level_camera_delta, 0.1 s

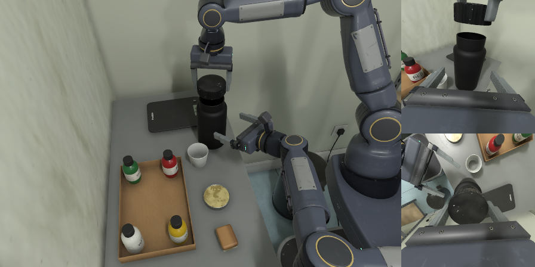R 18 525 684, 0 100 0, -99 0 13, 86. L 76 639 622, -68 26 69, 71 0 70, 110. Camera 771, -2 73 68, 100 3 0

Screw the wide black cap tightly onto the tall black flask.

R499502500501486499490 L480499522
